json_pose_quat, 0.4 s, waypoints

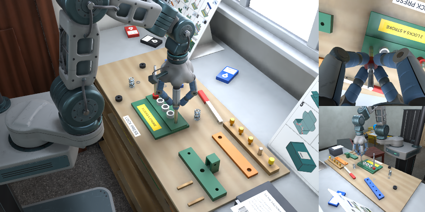R 498 -15 126, -1 0 -100, 33 94 0, 17, tips 0 -19 157, 17 0 157, 0 17 157, -19 0 156. Base. Camera 217 -793 826, 21 72 -66, 96 -29 -2
{"arm": {"position": [0.498, -0.015, 0.126], "rotation": [0.004, -0.170, -0.985, 0.001], "gripper": 0.017, "thumb": [0.000, -0.019, 0.157], "index": [0.017, 0.000, 0.157], "middle": [0.000, 0.017, 0.157], "ring": [-0.019, 0.000, 0.156]}, "base": [0.000, 0.000, 0.000]}

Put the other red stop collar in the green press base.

{"arm": {"position": [0.497, -0.016, 0.089], "rotation": [0.003, -0.170, -0.985, 0.001], "gripper": 0.002, "thumb": [0.000, -0.011, 0.153], "index": [0.005, -0.001, 0.151], "middle": [-0.001, 0.002, 0.150], "ring": [-0.005, -0.001, 0.150]}}
